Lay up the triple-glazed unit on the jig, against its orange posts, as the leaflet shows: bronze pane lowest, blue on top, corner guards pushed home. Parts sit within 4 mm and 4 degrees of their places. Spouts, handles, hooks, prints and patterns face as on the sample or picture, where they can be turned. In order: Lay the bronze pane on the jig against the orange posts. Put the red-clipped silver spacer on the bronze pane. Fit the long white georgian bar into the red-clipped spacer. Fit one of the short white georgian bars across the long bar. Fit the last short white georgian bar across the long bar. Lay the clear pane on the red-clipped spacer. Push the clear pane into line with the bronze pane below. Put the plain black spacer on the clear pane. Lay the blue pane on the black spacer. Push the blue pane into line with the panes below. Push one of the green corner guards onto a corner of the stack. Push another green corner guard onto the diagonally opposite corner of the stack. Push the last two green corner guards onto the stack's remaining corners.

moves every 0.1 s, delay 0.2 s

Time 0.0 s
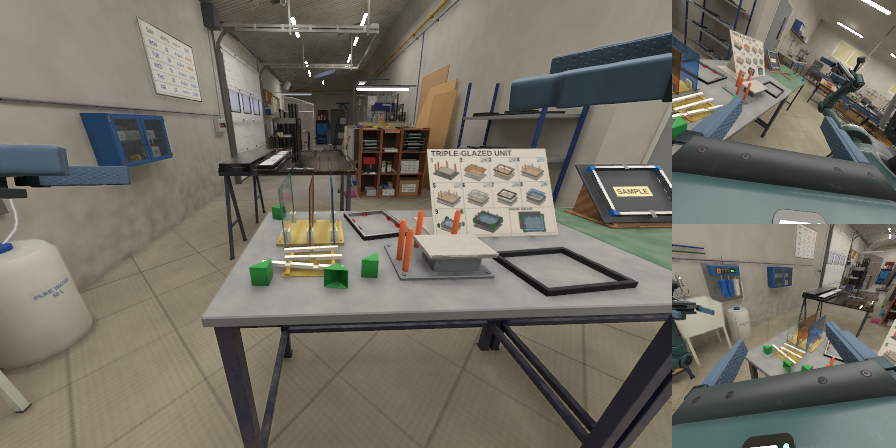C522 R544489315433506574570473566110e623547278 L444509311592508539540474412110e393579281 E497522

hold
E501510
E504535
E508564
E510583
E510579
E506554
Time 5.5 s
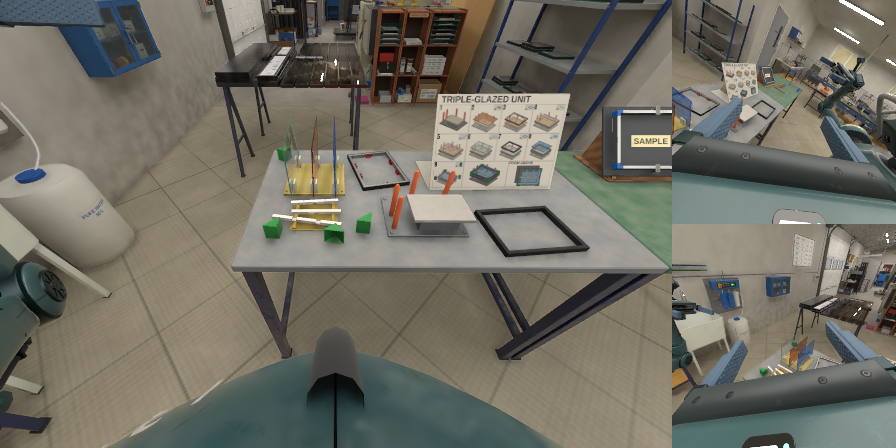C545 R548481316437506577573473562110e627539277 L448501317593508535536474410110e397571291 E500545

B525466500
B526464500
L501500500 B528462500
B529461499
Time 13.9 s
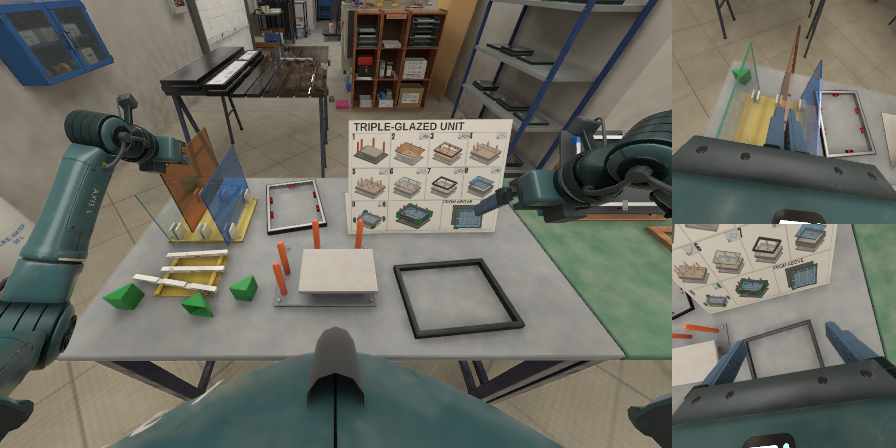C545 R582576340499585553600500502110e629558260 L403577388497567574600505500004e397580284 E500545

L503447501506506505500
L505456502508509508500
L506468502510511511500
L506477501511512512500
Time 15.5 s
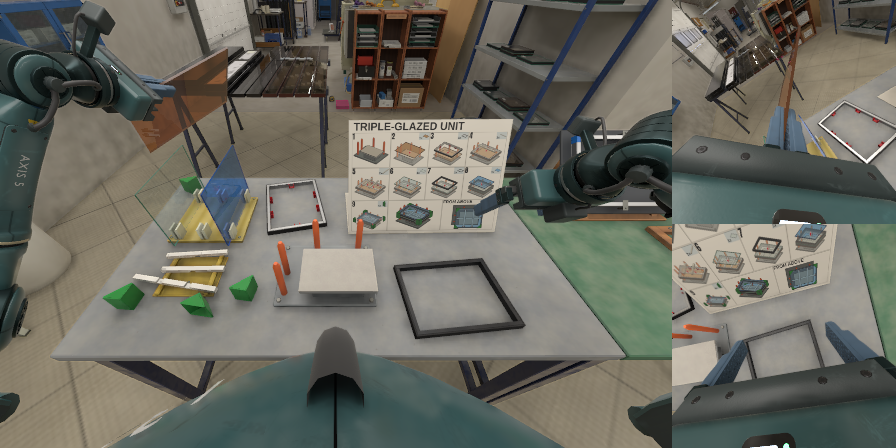C545 R582576340499585553600500502110e629558260 L417538385516533593568565465004e388571283 E500545

L521505486509511514500
L523507484508511514500
L524509483508511513500
L525511482508512513500
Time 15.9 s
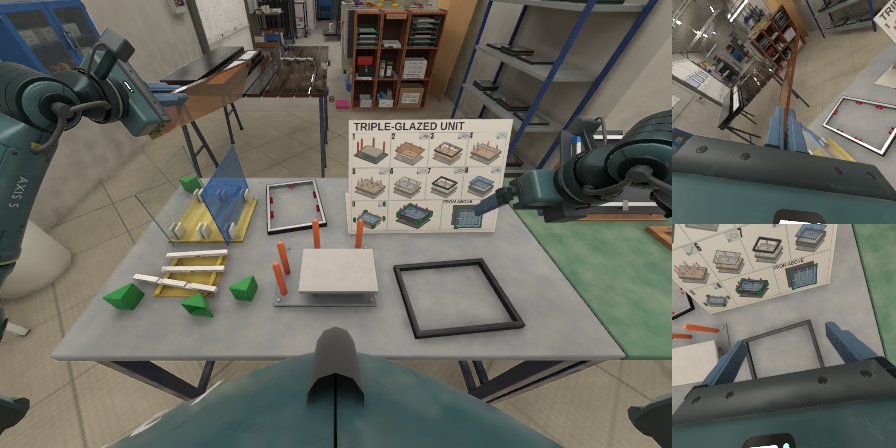C545 R582576340499585553600500502110e629558260 L425540380526526593546581464004e385572277 E500545

L527514480508512513500
L528515478508512513500
L531518476508513512500
L531519474508514511500
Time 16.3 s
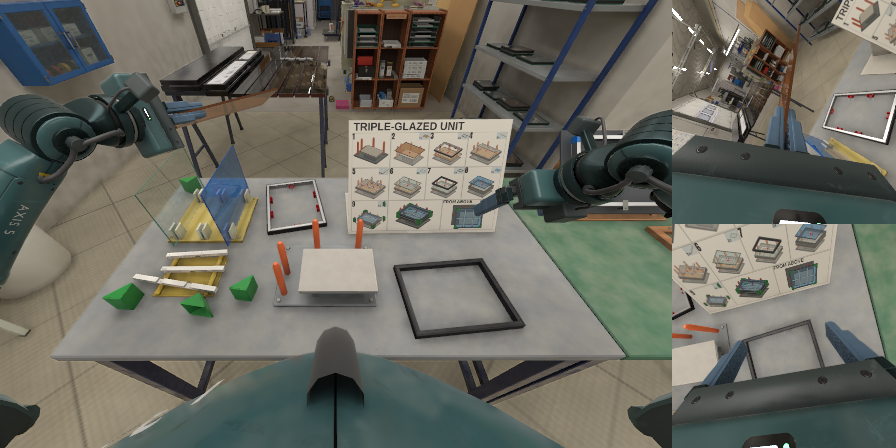C545 R582576340499585553600500502110e629558260 L436545373537523590524591467004e382573271 E500545

L533521472508514511500
L534523469508515510500
L536525467508515509500
L536527464508515507500
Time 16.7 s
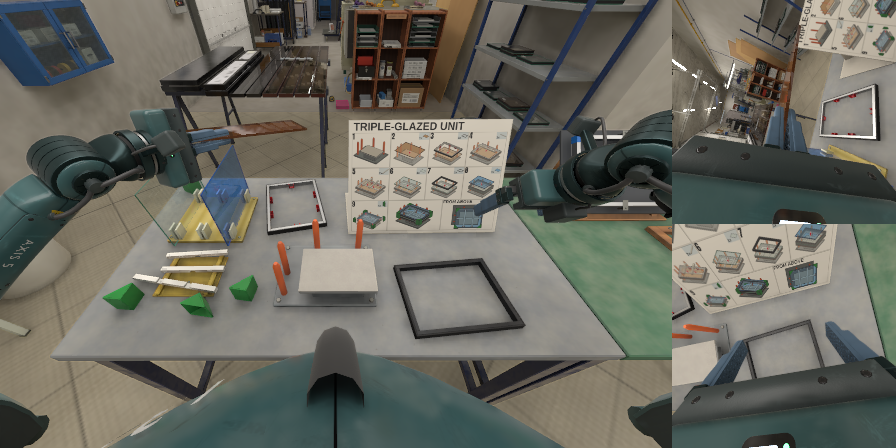C545 R582576340499585553600500502110e629558260 L449553362551522583502597474004e379574264 E500545

L536527463508515505500
L534528463508514504500
L534528463507513502500
L533529463506512499500
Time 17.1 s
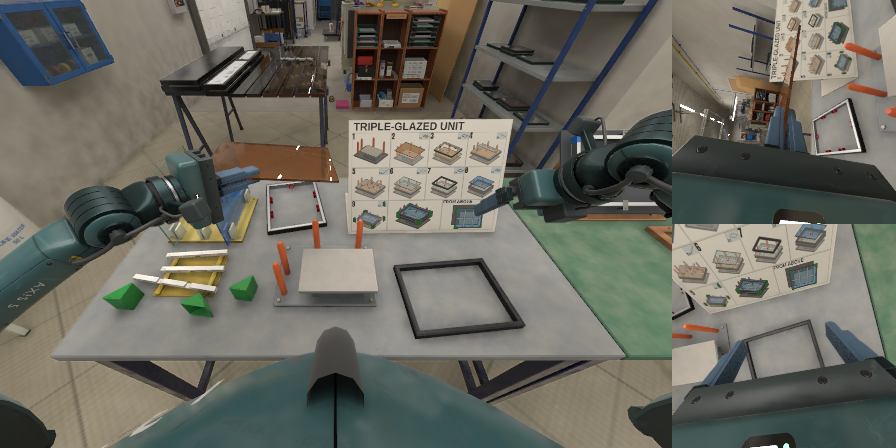C545 R582576340499585553600500502110e629558260 L464565347566520572486598486004e377575257 E500545

L532531465506510497500
L530534468506507495500
L527537471505503494500
L525540474503499493500
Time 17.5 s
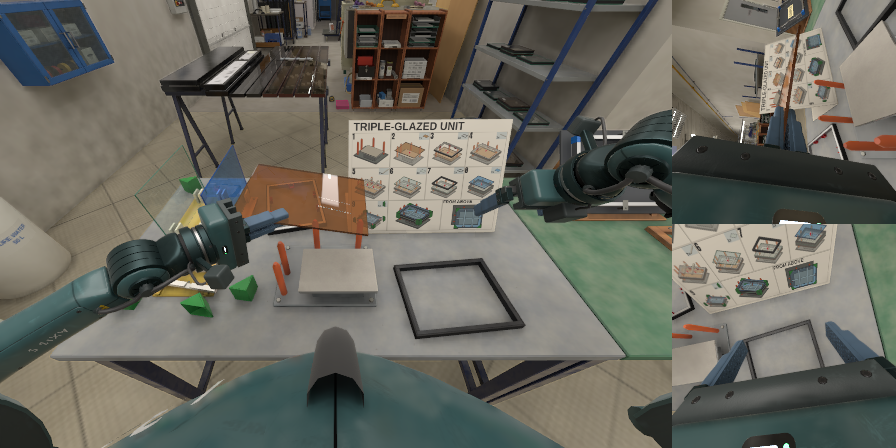C545 R582576340499585553600500502110e629558260 L478578332578514561485599497004e378580251 E500545

L523542477501496493500
L522545480500494494500
L517544484499495496500
L511541490499497497500
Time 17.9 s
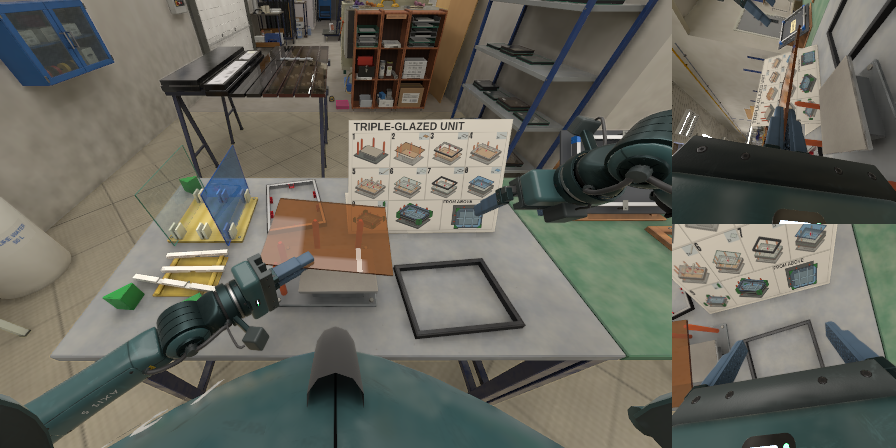C545 R582576340499585553600500502110e629558260 L489594321579504562494600501004e390595238 E500545

L505530496e504502500
L502514499501499499500e500499504
L500502500e498499503
Le499500501
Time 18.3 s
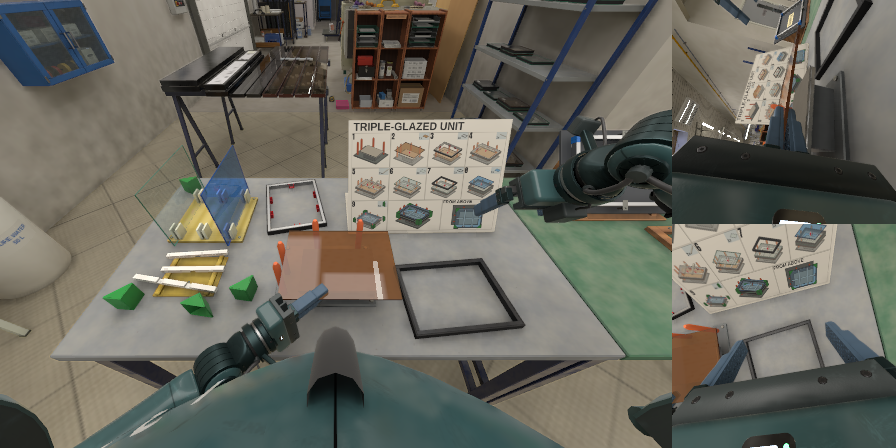C545 R582576340499585553600500502110e629558260 L494611316575502566498600499004e398601230 E500545

hold
hold
hold
hold
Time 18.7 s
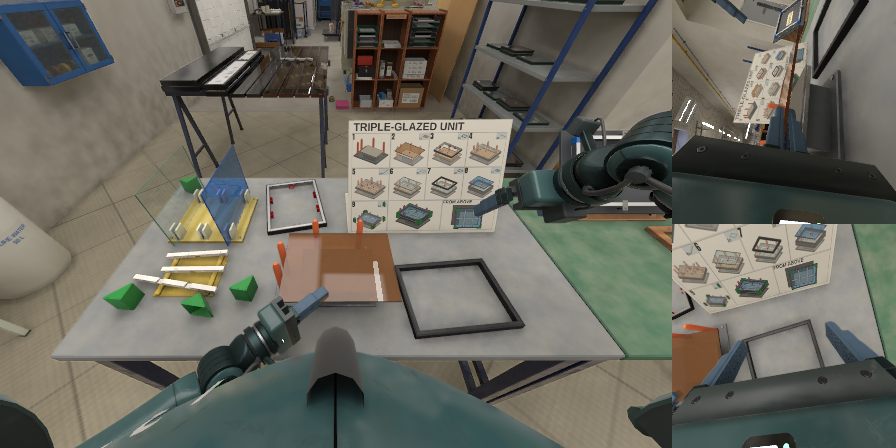C545 R582576340499585553600500502110e629558260 L494612316575502566498600499004e398601230 E500545

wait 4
L500507501501501499500
L500516503502501498500
L498517505502501498500
L497511504
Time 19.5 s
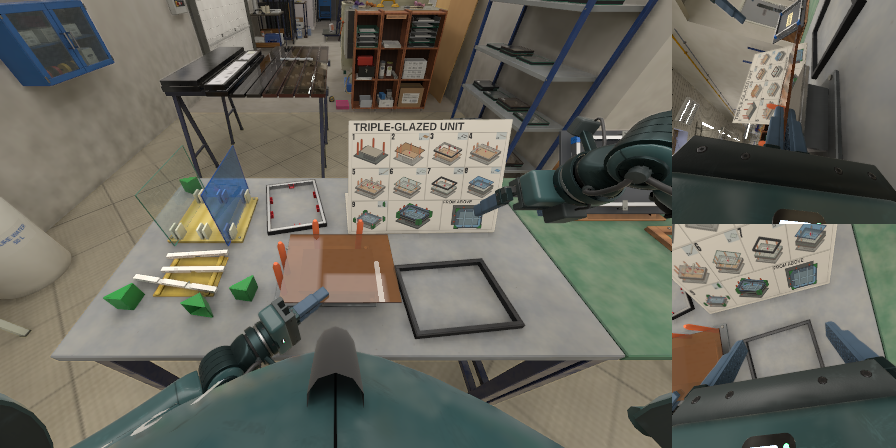C545 R582576340499585553600500502110e629558260 L494616316575501566499600500004e396600234 E500545

L498505502
L499501501
hold
L500499500
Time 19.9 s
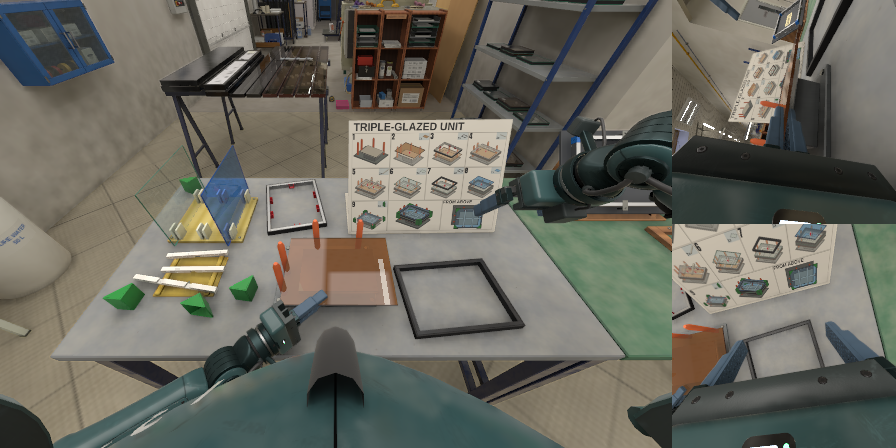C545 R582576340499585553600500502110e629558260 L493619317576500565499600501004e395599237 E500545

L500499500500500499512
hold
hold
hold
L500501498
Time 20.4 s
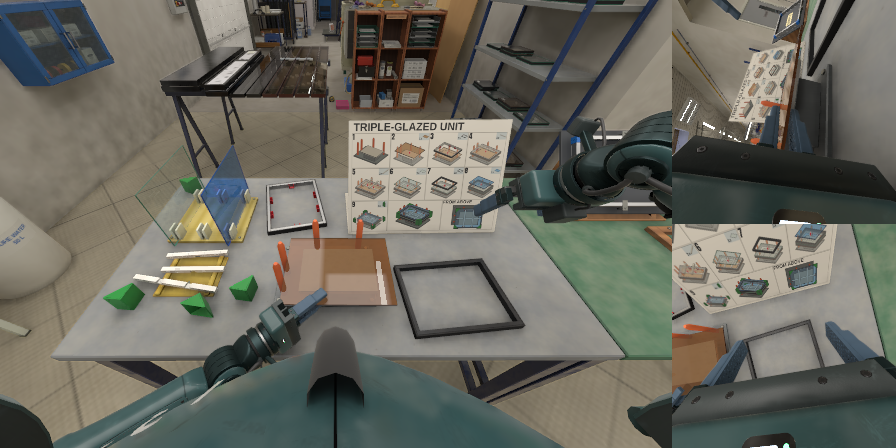C545 R582576340499585553600500502110e629558260 L493619318576500565500600500016e395599237 E500545

L500501487
L500500476
L499492474
L499481479
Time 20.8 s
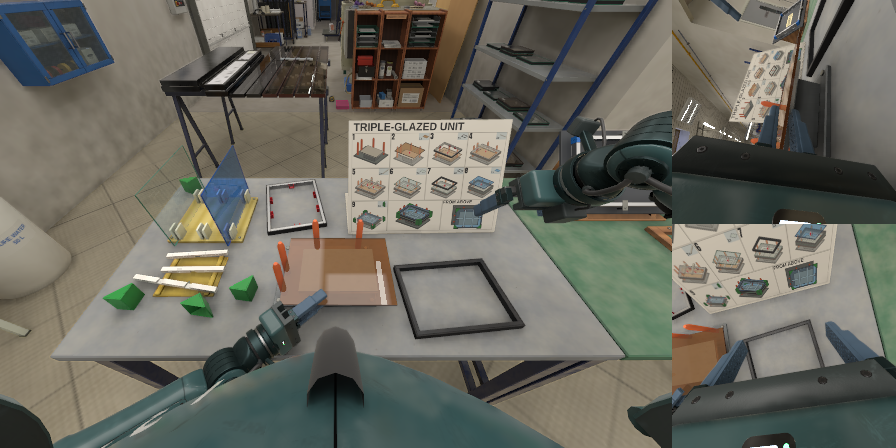C545 R582576340499585553600500502110e629558259 L493619315576500565500600500016e395599236 E500545

L500467488
L500457495
L500457499
L499464500500500501500
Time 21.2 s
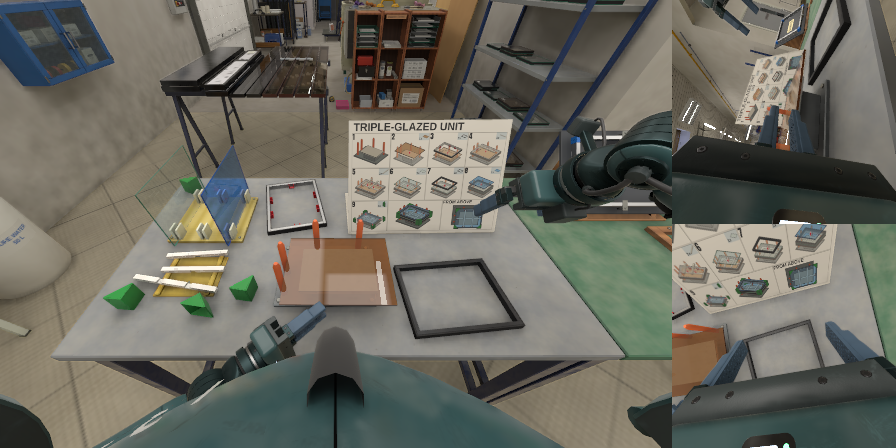C545 R582576340499585553600500502110e629558260 L493609307576500565500600500016e395597223 E500545

L499479500
L500493500
hold
hold
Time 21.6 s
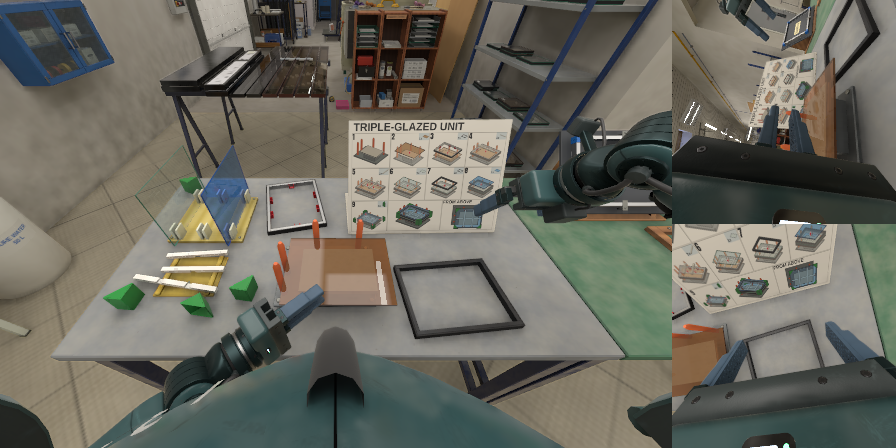C545 R582576340499585553600500502110e629558260 L493597307576501565499600500016e398599219 E500545

L500500500
hold
hold
hold
L500501500
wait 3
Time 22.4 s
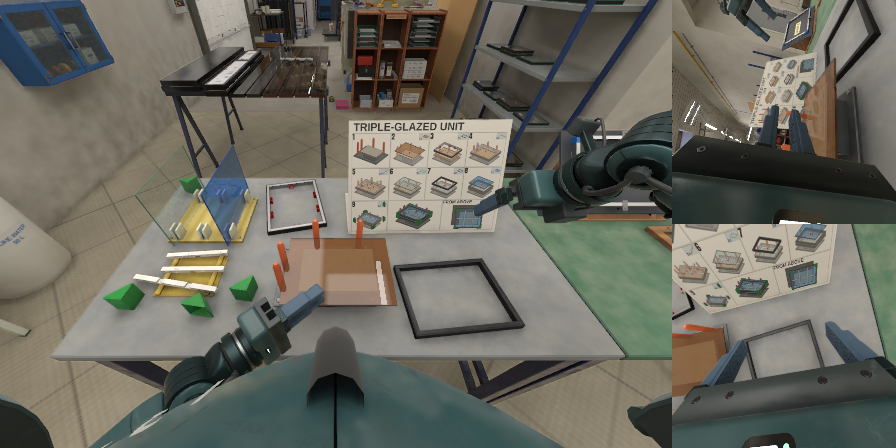C545 R582576340499585553600500502110e629558260 L493597307576500565499600500016e398599219 E500545

B501502500
B503507500
B507513500
B511520500
B515526500
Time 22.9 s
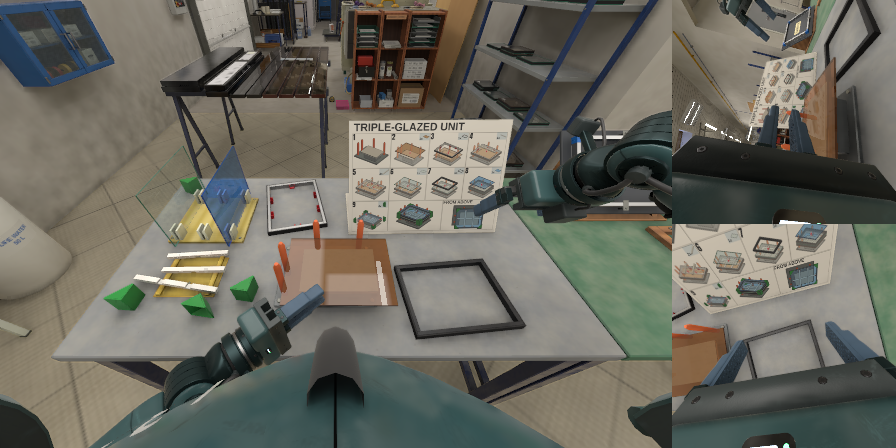C545 R581576340499584553600500502110e629558260 L493597307576500565499600501016e398599219 E500545

B517531500
B518534500
B518535500
B518534500
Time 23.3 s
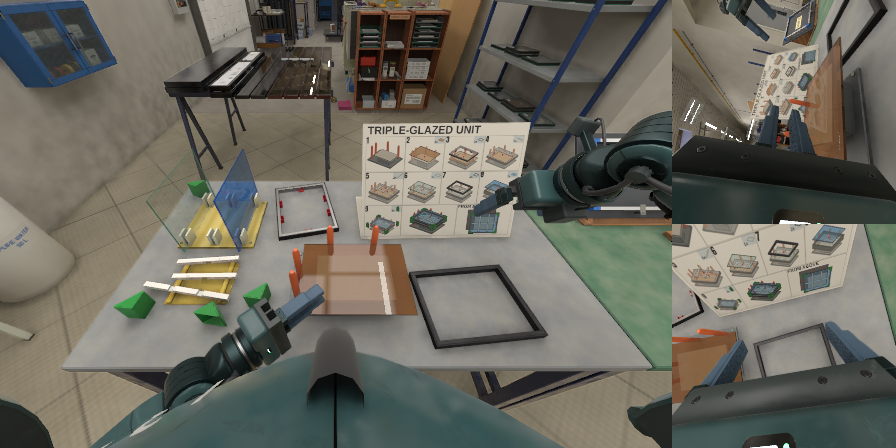C545 R582576340499585553600500502110e627558261 L493597307576500565499600500016e396599220 E500545

B517532500
B515528500
B512522500
B509516500
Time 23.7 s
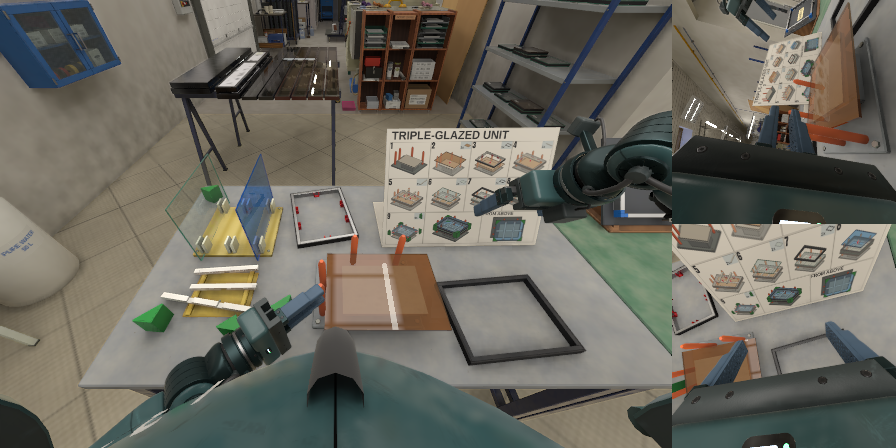C545 R582576340499585553600500502110e629558260 L493597307576500565499600500016e398599219 E500545

B505509500
hold
hold
hold
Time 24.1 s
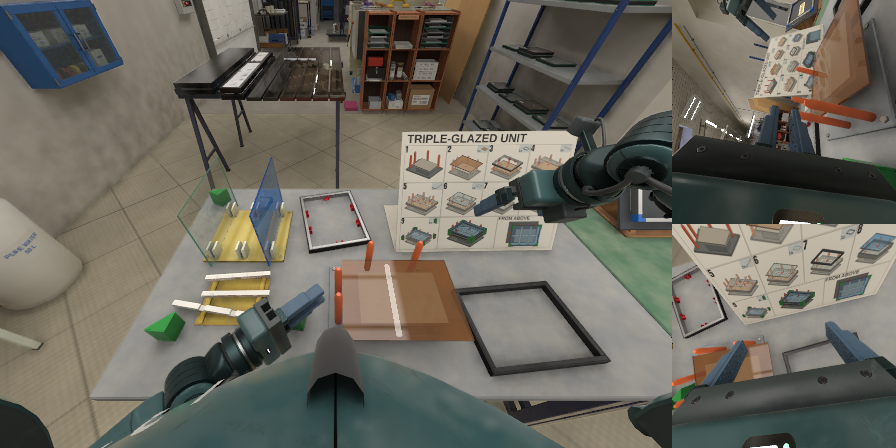C545 R582576340499585553600500502110e629558259 L493597307576500565499600500016e398599219 E500545

hold
hold
R484507507501499500500 L494500516494501501500
R468514515502498500500 L488499532488502503500
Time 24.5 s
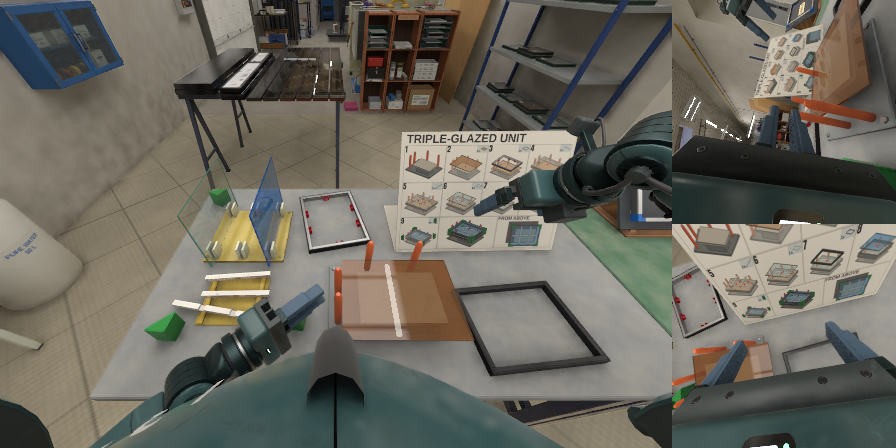C545 R582576340499585553600500502110e629558260 L493597307576500565499600500016e398599219 E500545

R457519522502498500500 L482499544484502503500
R454520523502498500460 L478499547482500503500
R452521522503497501460 L476494547481497502500
R453521522503497501460 L475490545481494501500
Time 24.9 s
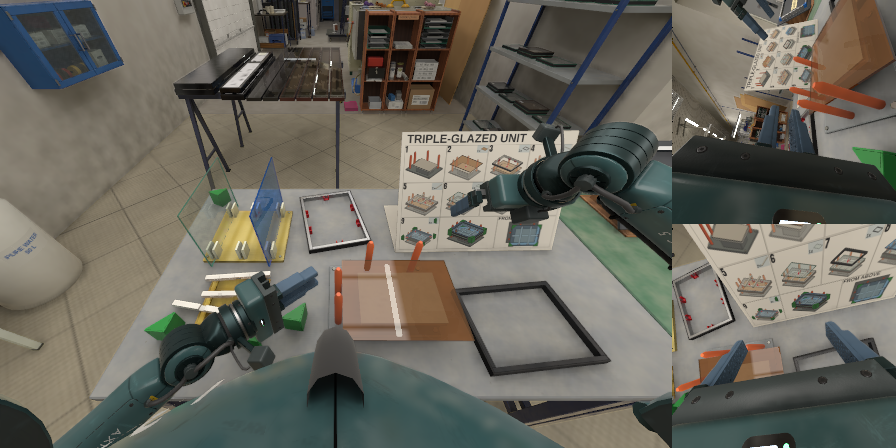C545 R571581345498584555600500504110e623566269 L489597318577512563496599486016e398601227 E500545

R452521523503497501460 L475486541482492500500
R452520523503497500460 L476483537483491499500
R452520522503498500460 L477480532483490497500
R453521522503498501464 L479478528484489496500
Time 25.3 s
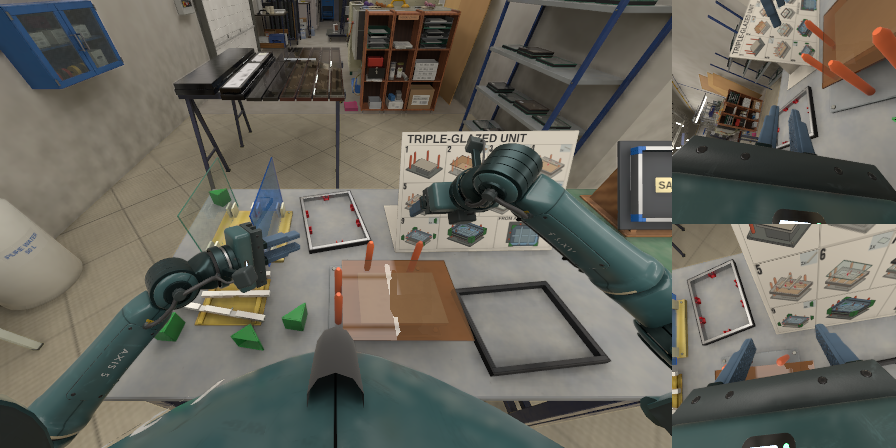C545 R550590355495581558600501508079e608576283 L478593337572530562497592460016e399602244 E500545

R452521523503497501500 L481477524485488496500
R452521523503497501500 L483478521485488496500
R452521522503497501500 L484477517485488495500
R453521522503497501500e467498518 L485477514485488494500
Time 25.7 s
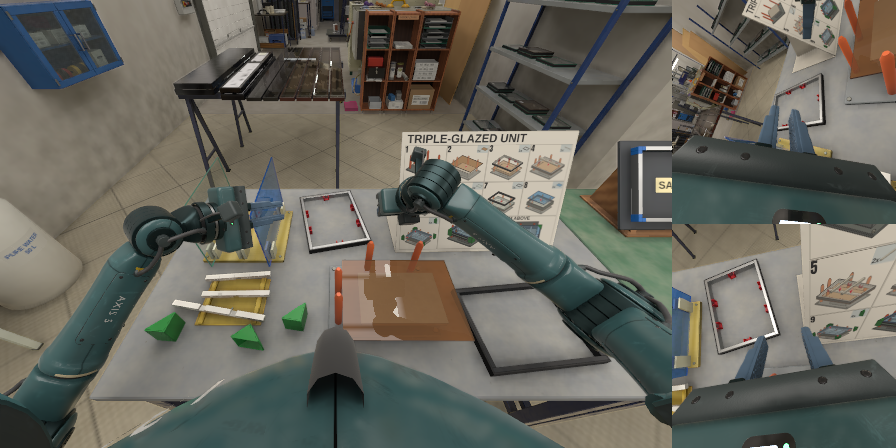C545 R530599365493579561599500511043e593582292 L469584349564542565509580440016e401600259 E500545

R453521523503497501500e469489521 L486478511486488494500
R453521523503498500500e469482523 L486479509487487494500
R453521523503498501500e466479522 L486479506487487494500
R453521523503497501500e463476521 L486480504487487494500
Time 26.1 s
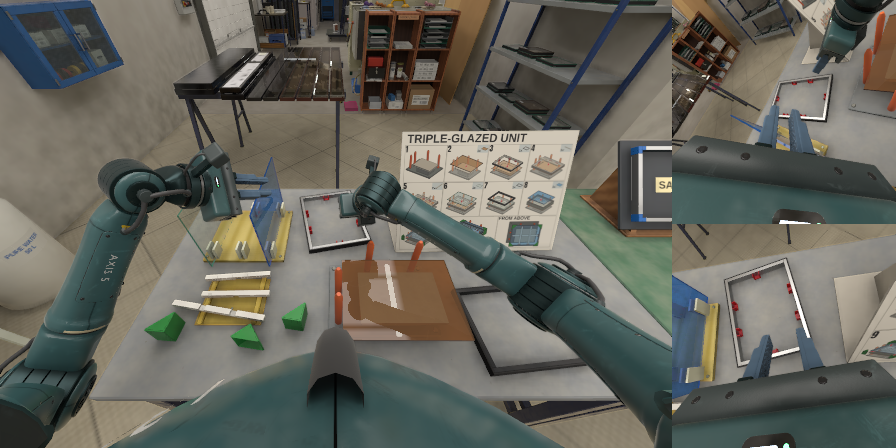C545 R510607374490577563599500515034e578582300 L463574356556551565526564428016e403595272 E500545

R453521523502497501500e457479516 L486481502487486494500
R454521522502498501500e451480512 L485482500487485494500
R458519520502498501500e451482506 L483482498488485495500
R466514518502498501500e455488500 L482484497489485495500
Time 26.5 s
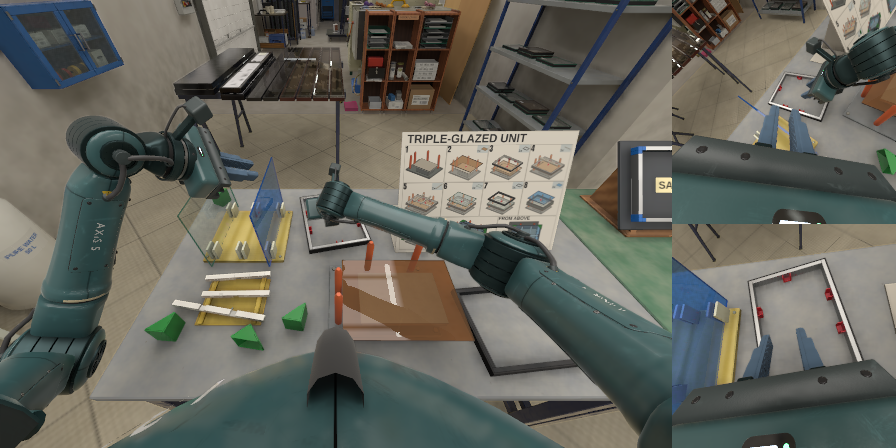C545 R490616383487574566598500519034e561573308 L457566358548559565546547424016e404590280 E500545

R481508511e472495498 L482485496489485495500e495484512
L481485494490484496500e485478508
R501501501 L480486493490484496500e476473503
L479487491491484496500e473470499
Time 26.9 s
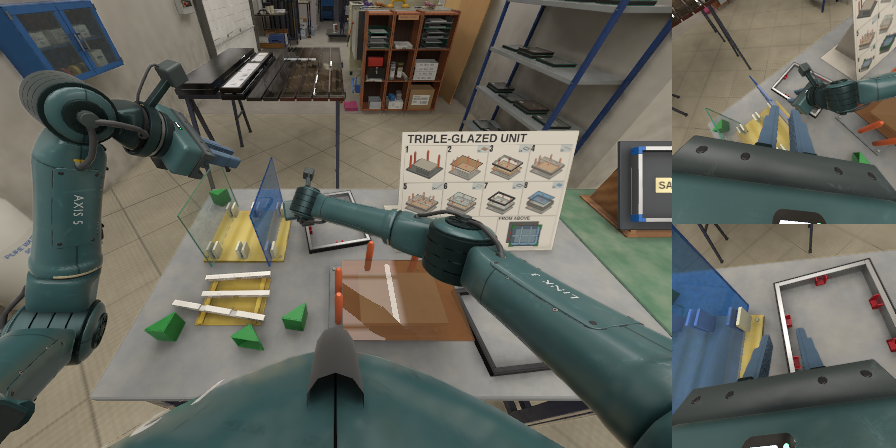C545 R475622390485572568598499522034e543568309 L449559356538566564565530430016e403584287 E500545

L477487491491483496500e473470496
L476487490492483496500e475470494
L476489488492483496500e475470491
L476490487492483496500e476470489
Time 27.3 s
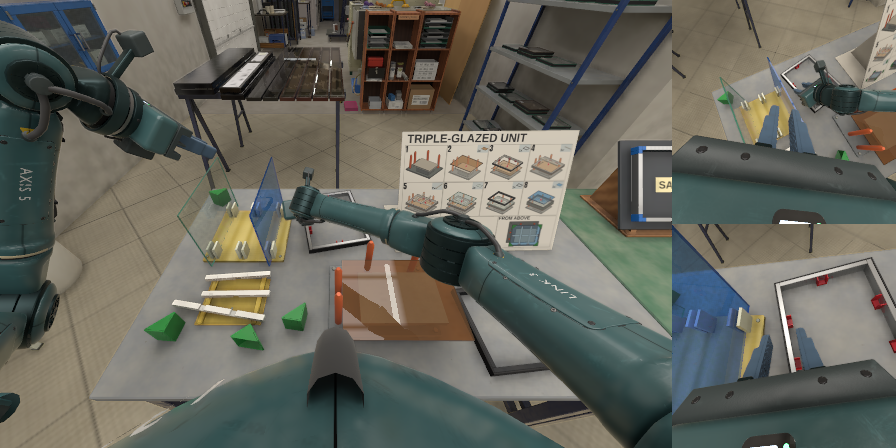C545 R475622390485572568598500522034e542568309 L440553353526573563582517445016e393572287 E500545

L476490487493482497500e477470487
L476490486494482497500e479471485
L476493485494482497500e480473482
L476498484494482497500e481477479
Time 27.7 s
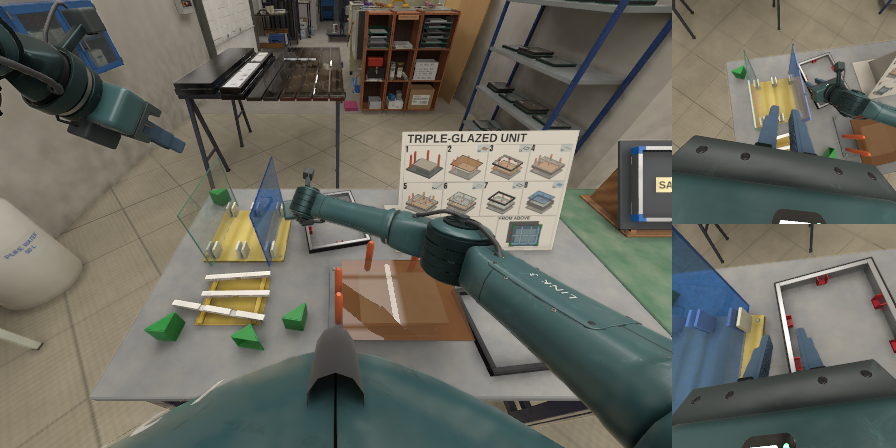C545 R475622390485572567598500522034e542567309 L430549348514579560594508467016e383559282 E500545

L478515486495484497500e481485471
L482533488496486497500e482496465
L488548493497491498500
L495553497
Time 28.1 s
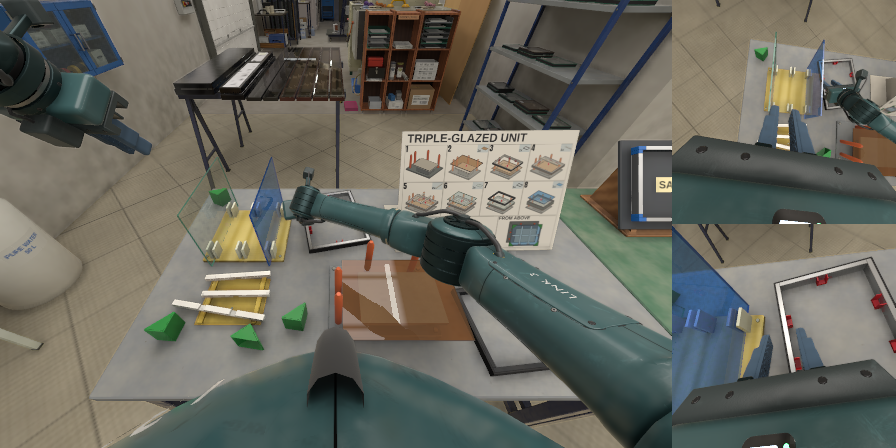C545 R475622390485572567598500522034e542567309 L420549341503583556600502492016e374550273 E500545

R500501500 L499551500
L501542500
L501524500
L500509500
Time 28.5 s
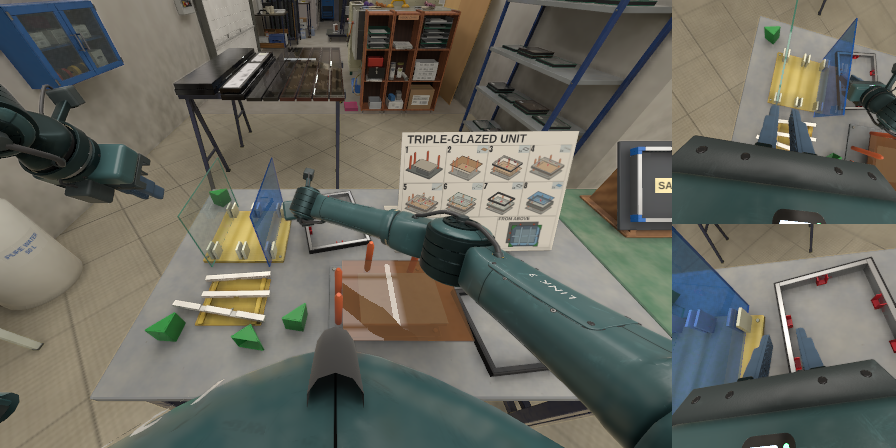C545 R475623390485572567598500522034e542568309 L417570339500584553600500500016e369552260 E500545

hold
hold
R498510502501500500500
R497520505e485502496
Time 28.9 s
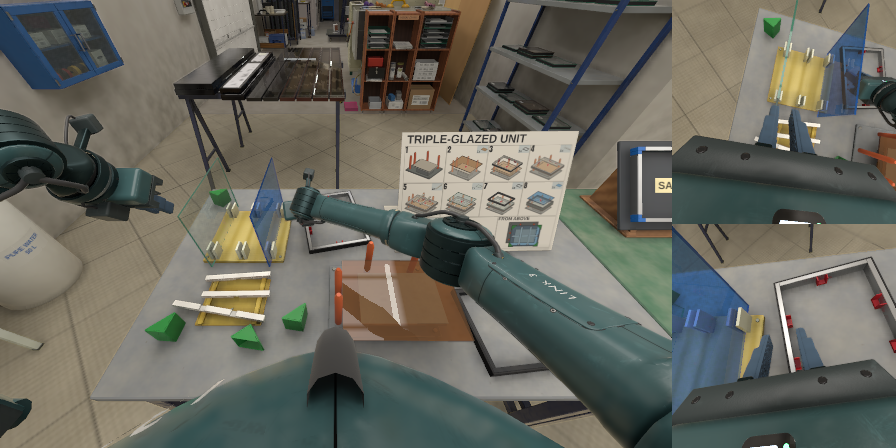C545 R475623390485572567598500522034e542568309 L417577339500584554600500500016e369552257 E500545

R497522505e483502495
R499516505
R499514501
R500512500
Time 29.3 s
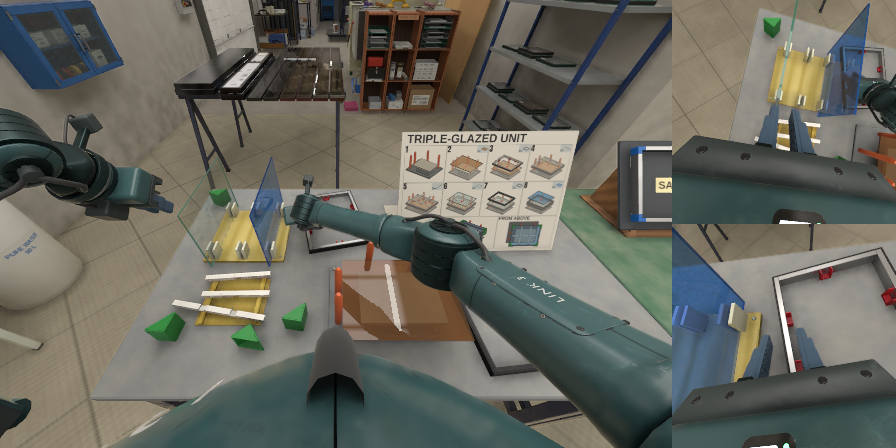C545 R474629392485572568598500522034e537568307 L417576339500584554600500500016e369552257 E500545

R500507500
R500503500
R500500500
hold
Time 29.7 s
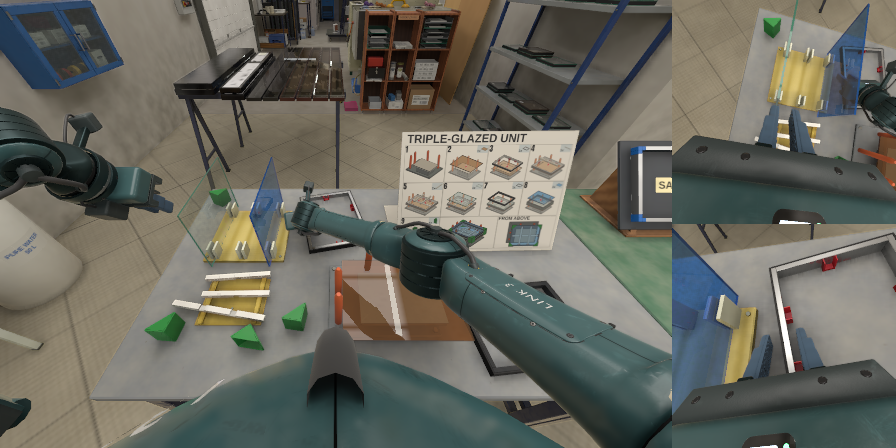C545 R474634392485572568598500522034e534570305 L417576339500584554600500500016e369552257 E500545

hold
hold
hold
R500500500500500500473
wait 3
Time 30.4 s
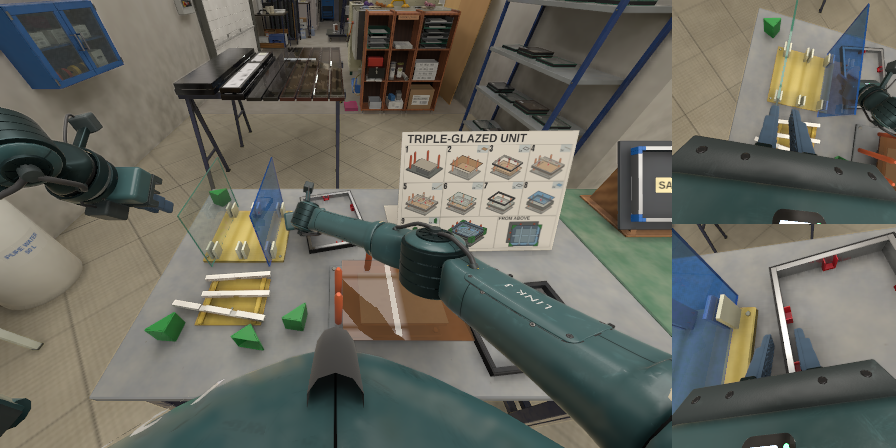C545 R474634392485572568598500522025e534570305 L417576339500584554600500500016e369552257 E500545

hold
hold
R500492498
R500476495
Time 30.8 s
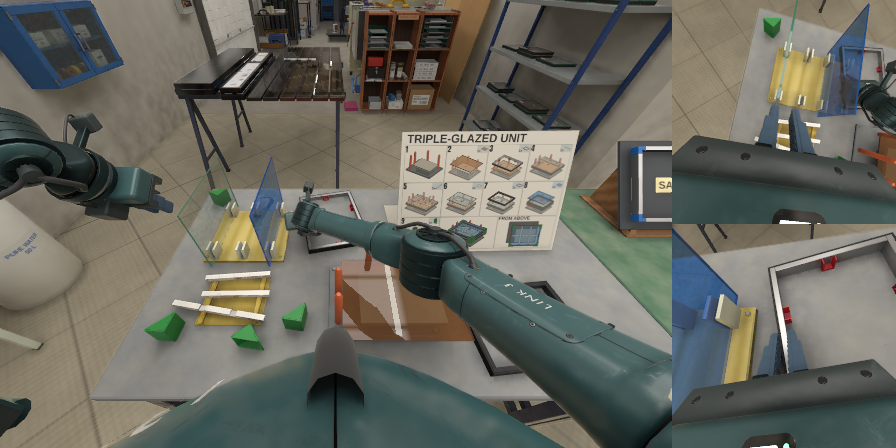C545 R474634392485572568598500522010e534570305 L417576339500584554600500500016e369552257 E500545

R501461491
R500453483
R500450478
R500449477
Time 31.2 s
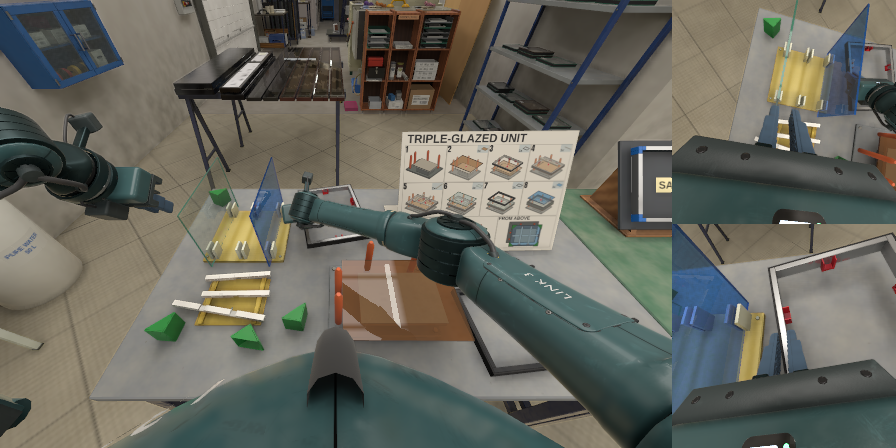C545 R474623389485572568598500522010e541567309 L417576339500584554600500499016e369552257 E500545

R503451474500497500500
R508456469500494500500
R515468465500490500500
R522482462500485499500e549489499
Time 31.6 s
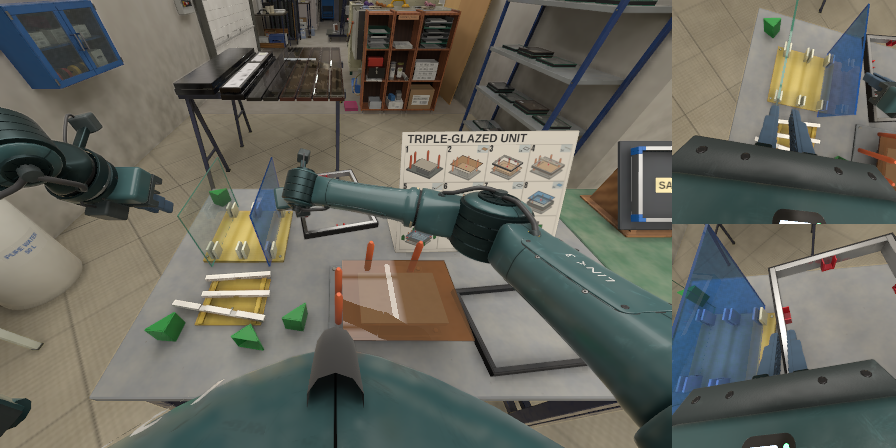C545 R475602379483571568597500524010e553560313 L417576339500584554600500499016e369552257 E500545

R527492461500481499500
R529496459500480500500
R529496459500480500500
R528496459500480499500
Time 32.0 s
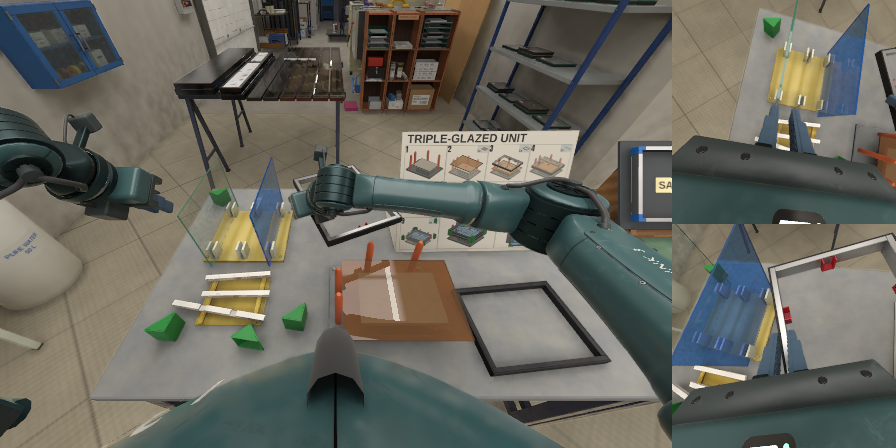C545 R486594361466571562588500548010e578555311 L417576339500584554600500499016e369552257 E500545

R528496459499480499500
R529496459499480500500e548490474
R529496459500480500500e546488471
R529496459500480500500e544485468
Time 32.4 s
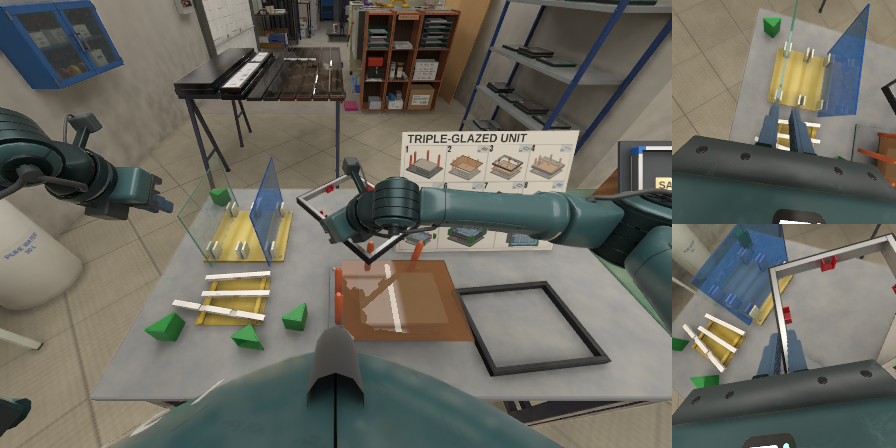C545 R497593346452571551573500568010e594554305 L417576339500584554600500499016e369552257 E500545

R529496459500481500500e541485465
R529495459500481500500e536485463
R529496458500480500500e533486460
R530496459500480500500
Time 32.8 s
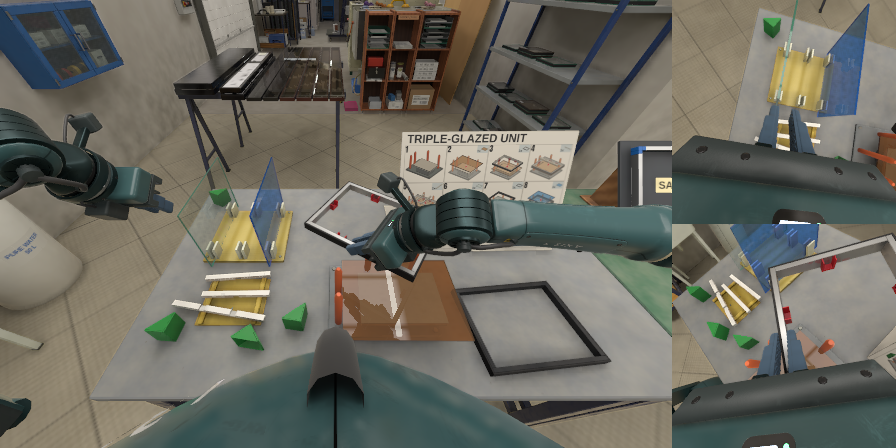C545 R511591326439571534548499588010e617546288 L417576339500584554600500499016e369552257 E500545

R530496458500480500500
R530495458500480500500
R530497459501481500500
R531502459501481500500
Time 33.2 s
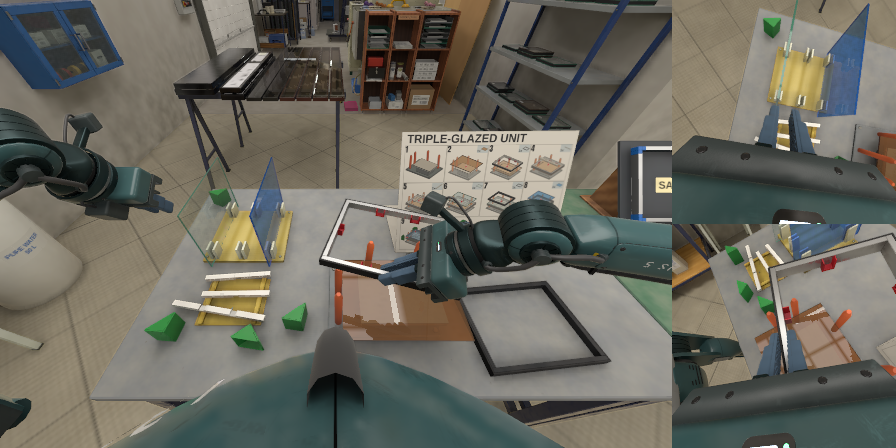C545 R523590309432572515522499598010e628542269 L417576339500584554600500499016e369552257 E500545

R525517467500484500500
R515536481500490500500
R506547493
R502546498500499500500
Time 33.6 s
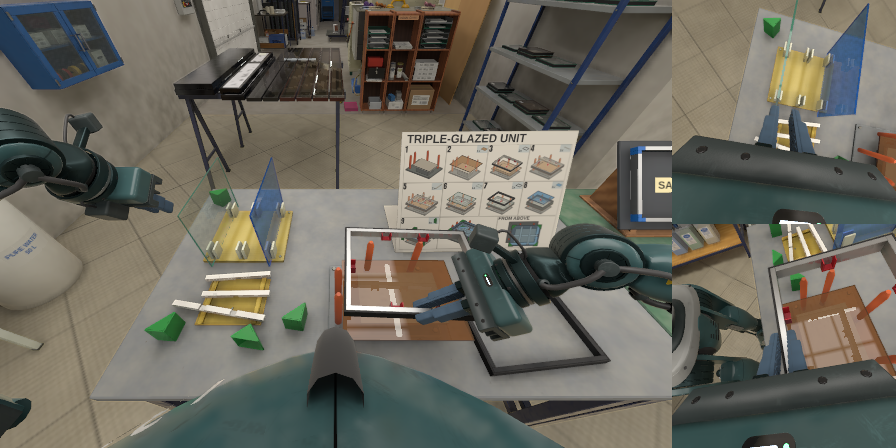C545 R533594296430572501501499600010e633541256 L417576339500584554600500500016e369552257 E500545

R501533499
R501516500
hold
hold
